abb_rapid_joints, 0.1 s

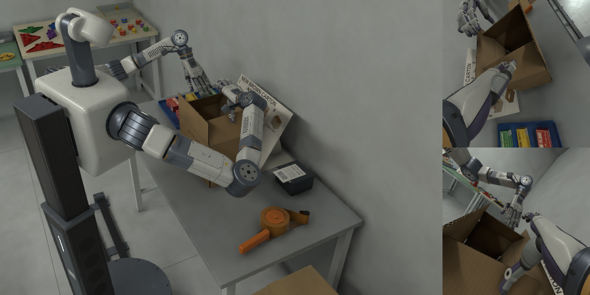R joints 45 48 -38 101 109 -51 -45, 558 -115 321, 18 54 -82, 27 78 57, 96, tips 16 -37 105, 21 130 107, 4 130 108, -12 131 104, -31 125 84. L joints 67 23 -45 74 79 -100 -52, 601 123 288, 2 19 -98, 6 98 19, 28, tips 55 -104 74, 27 -143 97, 3 -150 106, -18 -145 97, -40 -122 87. Torso joints 743. Base. Camera -506 -1063 1154, 60 54 -59, 67 -74 0
T_ROB_R: MoveAbsJ [45.2,48.1,-38.5,101.3,109.3,-50.6,-45.3], vmax, fine, tool0;
T_ROB_R: g_MoveTo 96.0;
T_ROB_R: Set_thumb [15.7,-36.9,105.5];
T_ROB_R: Set_index [21.2,130.1,107.0];
T_ROB_R: Set_middle [3.9,130.4,108.1];
T_ROB_R: Set_ring [-12.2,130.7,104.2];
T_ROB_R: Set_little [-30.6,124.8,83.5];
T_ROB_L: MoveAbsJ [67.0,22.6,-44.7,74.1,78.8,-100.2,-51.9], vmax, fine, tool0;
T_ROB_L: g_MoveTo 27.6;
T_ROB_L: Set_thumb [55.3,-103.7,74.0];
T_ROB_L: Set_index [27.0,-143.0,97.3];
T_ROB_L: Set_middle [3.2,-149.6,105.5];
T_ROB_L: Set_ring [-17.9,-145.3,97.2];
T_ROB_L: Set_little [-40.1,-121.8,86.7];
Set_torso [743.4];
Set_base [0.0,0.0,0.0];

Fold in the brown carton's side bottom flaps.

T_ROB_R: MoveAbsJ [44.8,45.1,-40.4,99.7,107.0,-48.7,-45.9], vmax, fine, tool0;
T_ROB_R: Set_thumb [15.4,-36.5,105.8];
T_ROB_R: Set_index [21.0,130.4,106.8];
T_ROB_R: Set_middle [4.0,130.8,107.8];
T_ROB_R: Set_ring [-12.2,130.7,104.1];
T_ROB_R: Set_little [-30.9,124.9,83.4];
T_ROB_L: MoveAbsJ [66.4,20.5,-47.0,75.3,76.4,-99.7,-49.6], vmax, fine, tool0;
T_ROB_L: g_MoveTo 29.6;
T_ROB_L: Set_thumb [55.3,-103.7,73.9];
T_ROB_L: Set_index [27.0,-142.7,97.5];
T_ROB_L: Set_middle [5.2,-154.3,99.9];
T_ROB_L: Set_ring [-17.5,-144.4,97.6];
T_ROB_L: Set_little [-40.2,-123.6,84.0];
Set_base [0.0,0.1,0.0];
